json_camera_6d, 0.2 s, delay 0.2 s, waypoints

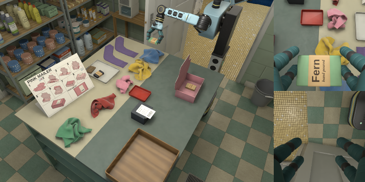R 970 -841 2397, -1 68 73, -52 62 -59, 57, tips 18 -37 131, 19 36 131, -19 37 131, -19 -37 131. L 127 -391 1614, -28 91 30, -86 -37 35, 67, tips 19 41 131, 19 -41 131, -19 -44 131, -19 44 131. Base. Camera 1233, 1 -69 -73
{"right": {"position": [0.970, -0.841, 2.397], "rotation": [0.855, 0.382, -0.350, -0.519, 0.620, -0.588], "gripper": 0.057, "thumb": [0.018, -0.037, 0.131], "index": [0.019, 0.036, 0.131], "middle": [-0.019, 0.037, 0.131], "ring": [-0.019, -0.037, 0.131]}, "left": {"position": [0.127, -0.391, 1.614], "rotation": [-0.429, 0.165, -0.888, -0.860, -0.374, 0.346], "gripper": 0.067, "thumb": [0.019, 0.041, 0.131], "index": [0.019, -0.041, 0.131], "middle": [-0.019, -0.044, 0.131], "ring": [-0.019, 0.044, 0.131]}, "base": [0.000, 0.000, 0.000]}

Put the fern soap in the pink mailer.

{"right": {"position": [0.971, -0.840, 2.396], "rotation": [0.855, 0.383, -0.351, -0.519, 0.619, -0.589], "gripper": 0.057, "thumb": [0.018, -0.037, 0.131], "index": [0.019, 0.037, 0.131], "middle": [-0.019, 0.037, 0.131], "ring": [-0.019, -0.036, 0.131]}, "left": {"position": [0.128, -0.391, 1.613], "rotation": [-0.429, 0.165, -0.888, -0.860, -0.375, 0.345], "gripper": 0.067, "thumb": [0.019, 0.042, 0.131], "index": [0.019, -0.042, 0.131], "middle": [-0.019, -0.001, 0.121], "ring": [-0.019, 0.001, 0.121]}, "base": [-0.013, 0.000, 0.001]}
